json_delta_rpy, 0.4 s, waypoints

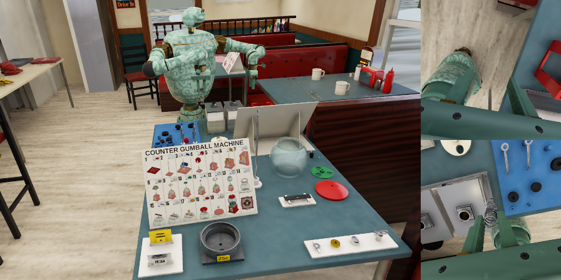R 457 -190 256, 0 0 -100, -49 -87 0, 22. L 413 265 179, 0 1 -100, 87 -49 0, 56. Base. Camera 1827 -1095 778, -73 51 -46, 59 81 -4

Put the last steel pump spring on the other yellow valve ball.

{"right": {"position": {"x": 14.7, "y": 70.8, "z": 14.1}, "rotation": {"roll": 0.1, "pitch": 0.0, "yaw": 0.0}, "grip": 0.00}, "left": {"position": {"x": -0.2, "y": -0.1, "z": 0.1}, "rotation": {"roll": -0.1, "pitch": 0.0, "yaw": 0.0}}}
